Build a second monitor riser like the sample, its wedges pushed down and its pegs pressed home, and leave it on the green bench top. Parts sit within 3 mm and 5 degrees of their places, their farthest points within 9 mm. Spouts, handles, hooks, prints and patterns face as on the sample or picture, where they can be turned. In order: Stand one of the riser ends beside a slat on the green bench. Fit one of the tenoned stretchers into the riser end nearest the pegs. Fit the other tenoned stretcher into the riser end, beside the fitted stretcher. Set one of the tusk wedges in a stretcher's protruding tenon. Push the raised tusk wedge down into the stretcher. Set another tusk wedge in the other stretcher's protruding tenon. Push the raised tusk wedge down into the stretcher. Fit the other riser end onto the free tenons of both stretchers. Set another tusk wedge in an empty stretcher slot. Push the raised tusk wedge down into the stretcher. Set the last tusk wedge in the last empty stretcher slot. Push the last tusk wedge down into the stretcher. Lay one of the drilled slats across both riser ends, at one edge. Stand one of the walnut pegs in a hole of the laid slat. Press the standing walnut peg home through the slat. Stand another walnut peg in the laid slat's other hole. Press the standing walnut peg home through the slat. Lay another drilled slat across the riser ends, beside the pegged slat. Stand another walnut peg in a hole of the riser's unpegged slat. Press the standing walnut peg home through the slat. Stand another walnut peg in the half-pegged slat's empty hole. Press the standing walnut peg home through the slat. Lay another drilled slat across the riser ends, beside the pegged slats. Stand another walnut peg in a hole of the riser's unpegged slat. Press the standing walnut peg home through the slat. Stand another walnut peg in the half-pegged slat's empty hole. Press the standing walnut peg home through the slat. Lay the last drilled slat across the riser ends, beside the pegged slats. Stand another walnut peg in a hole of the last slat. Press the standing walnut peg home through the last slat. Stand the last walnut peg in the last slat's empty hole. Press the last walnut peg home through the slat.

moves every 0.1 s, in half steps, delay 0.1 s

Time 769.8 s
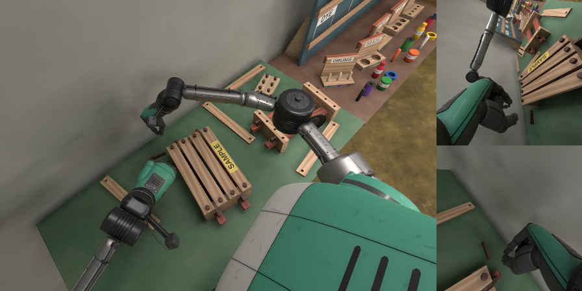C559 R438671372501599489408504538000t515537624i517552625m507543573r490540564l479539558e544629353 L455653318471585545441522422011t515471624i515435625m506456574r490460566l479461560e420620201

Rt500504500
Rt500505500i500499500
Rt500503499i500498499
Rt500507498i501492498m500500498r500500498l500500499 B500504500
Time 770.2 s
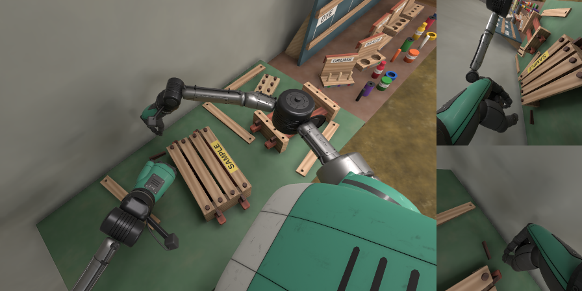C559 R438671371501599489408505538000t515540625i516553626m507544574r490540566l479539559e544629353 L455653318471584545441522422011t515472625i515434625m506457574r490460566l478461560e420620201

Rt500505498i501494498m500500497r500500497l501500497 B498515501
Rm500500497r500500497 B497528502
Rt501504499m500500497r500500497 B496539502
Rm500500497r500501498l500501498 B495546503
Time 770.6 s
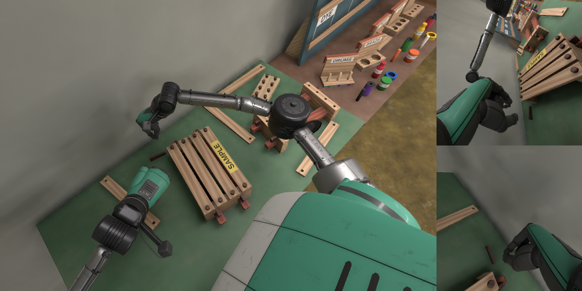C559 R433671365501599489407505537000t515540624i517551625m507544571r490540563l479539557e540629349 L450653312471584545441521422011t515472625i515434625m506456574r490460566l478461560e416620196

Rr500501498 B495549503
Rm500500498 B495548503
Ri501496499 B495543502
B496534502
